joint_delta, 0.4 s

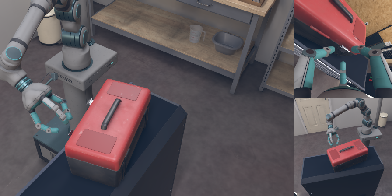R joints 69 13 12 77 58 68 -15, 417 -531 169, 82 3 -57, 18 -96 21, 61, tips 0 -40 179, 35 20 179, -34 20 178. Camera 1080 -1106 1113, -34 64 -69, 85 52 5

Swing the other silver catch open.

R501506501494508497494499i500500500m500500500
